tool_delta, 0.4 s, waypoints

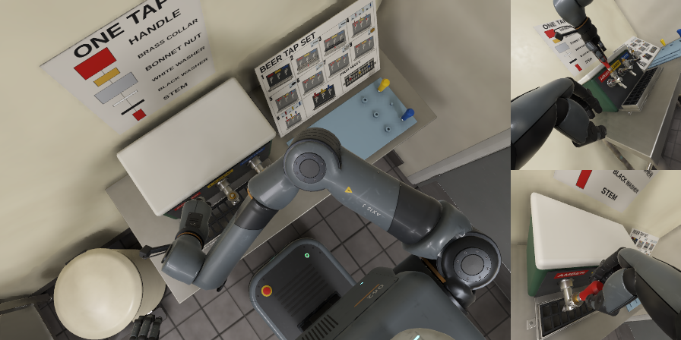R -151 1048 82, -1 100 0, 16 0 99, 17, tips 16 29 123, 25 63 125, 6 62 124, -13 42 57. L -259 1130 -201, 6 84 53, -6 54 -84, 22, tips 17 -27 123, 25 -66 124, 6 -66 125, -14 -66 121. Base. Camera 2107, 0 98 19, 100 0 0

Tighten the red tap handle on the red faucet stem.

R499500499499500531505t500497500i500503500m500503500r500499500 L500499500500500500501t500501500i500500500m500500500r500500500
